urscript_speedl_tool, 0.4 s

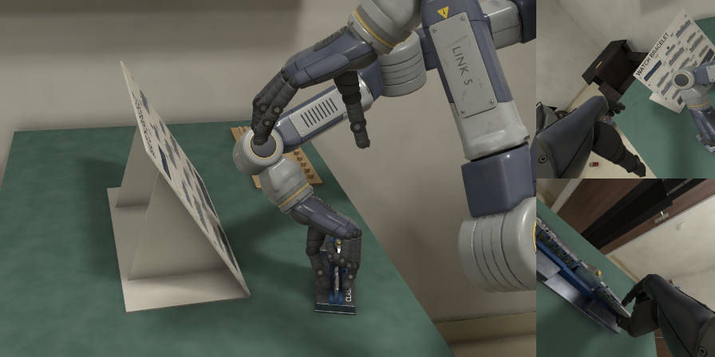R 128 637 951, 7 93 -36, 99 -11 -10, 8, tips 15 30 124, 16 62 126, 7 44 69, -10 41 61, -22 41 55. L 65 334 810, 0 100 0, 99 0 -16, 96, tips 15 12 123, 21 -106 124, 4 -106 125, -13 -107 122, -28 -104 102. Base. Camera 676, 1 44 90, 100 -3 0

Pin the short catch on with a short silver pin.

speedl(in_tool([0.000, 0.000, 0.000, 0.00, 0.00, 0.00]), a=5) # right
rq_move(236) # right
set_thumb([0.000, 0.003, 0.001]) # right
set_index([-0.002, -0.009, 0.000]) # right
set_middle([0.000, 0.000, 0.004]) # right
set_ring([0.000, -0.002, 0.007]) # right
set_little([-0.001, 0.000, 0.004]) # right
speedl(in_tool([0.000, 0.000, 0.000, 0.00, 0.00, 0.00]), a=5) # left
rq_move(0) # left
set_thumb([0.000, 0.000, 0.000]) # left
set_index([0.000, 0.000, 0.000]) # left
set_middle([0.000, 0.000, 0.000]) # left
set_ring([0.000, 0.000, 0.000]) # left
set_little([0.000, 0.000, 0.000]) # left
set_base([0.000, 0.000, 0.000])
